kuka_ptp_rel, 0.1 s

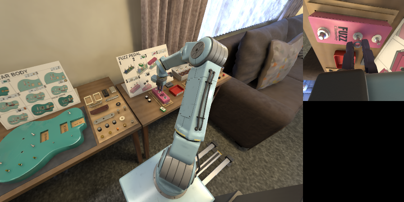R joints 58 42 42 100 -51 61 -127, 511 -258 884, 0 1 -100, 94 35 0, 15. Torso joints 460. Camera 7 142 1447, 58 -37 -73, -54 -84 0

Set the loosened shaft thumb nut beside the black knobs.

PTP_REL {A1 -0.32, A2 -0.88, A3 -0.32, A4 0.03, A5 1.03, A6 0.49, A7 2.48}
GRIP(0.4)
